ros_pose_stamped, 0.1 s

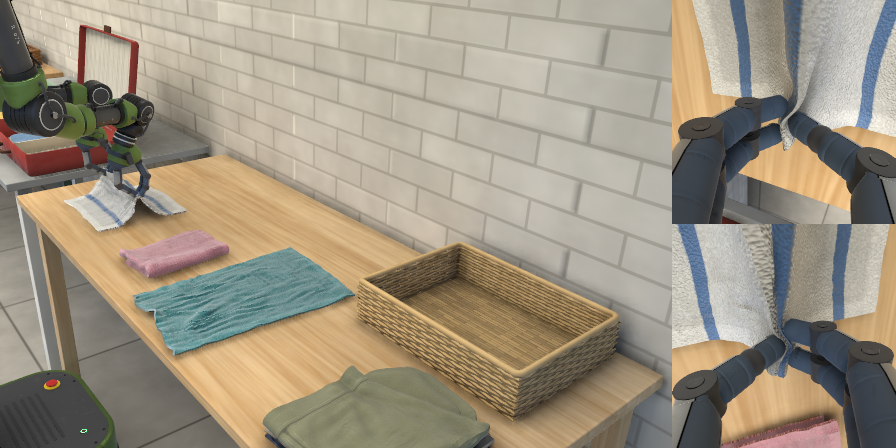R 429 -22 91, 22 1 -98, 98 -3 22, 0, tips 0 -8 144, 12 8 146, -12 8 146. L 436 208 90, 31 -1 -95, -95 2 -31, 0, tips 0 11 144, 12 -6 146, -12 -7 146. Base. Camera -263 -1723 777, 59 70 -41, 77 -64 2
right_pose: {position: {x: 0.4295, y: -0.0225, z: 0.0906}, orientation: {x: 0.714, y: 0.691, z: 0.084, w: 0.072}}
right_gripper: {position: 0.0000}
right_thumb: {thumb_x: 0.0000, thumb_y: -0.0077, thumb_z: 0.1444}
right_index: {index_x: 0.0115, index_y: 0.0082, index_z: 0.1464}
right_middle: {middle_x: -0.0115, middle_y: 0.0081, middle_z: 0.1464}
left_pose: {position: {x: 0.4360, y: 0.2080, z: 0.0900}, orientation: {x: -0.692, y: 0.704, z: -0.111, w: 0.109}}
left_gripper: {position: 0.0000}
left_thumb: {thumb_x: 0.0000, thumb_y: 0.0107, thumb_z: 0.1439}
left_index: {index_x: 0.0115, index_y: -0.0059, index_z: 0.1461}
left_middle: {middle_x: -0.0115, middle_y: -0.0065, middle_z: 0.1460}
base: {forward: 0.0000, left: 0.0000, turn_left: 0.000}

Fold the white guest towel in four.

right_pose: {position: {x: 0.4495, y: -0.0302, z: 0.1123}, orientation: {x: 0.709, y: 0.688, z: 0.114, w: 0.107}}
right_thumb: {thumb_x: 0.0000, thumb_y: 0.0175, thumb_z: 0.1294}
right_index: {index_x: 0.0115, index_y: -0.0133, index_z: 0.1356}
right_middle: {middle_x: -0.0115, middle_y: -0.0126, middle_z: 0.1359}
left_pose: {position: {x: 0.4554, y: 0.2012, z: 0.1116}, orientation: {x: -0.689, y: 0.701, z: -0.133, w: 0.131}}
left_thumb: {thumb_x: 0.0000, thumb_y: -0.0133, thumb_z: 0.1306}
left_index: {index_x: 0.0115, index_y: 0.0141, index_z: 0.1353}
left_middle: {middle_x: -0.0115, middle_y: 0.0134, middle_z: 0.1356}
base: {forward: 0.0000, left: 0.0001, turn_left: 0.000}
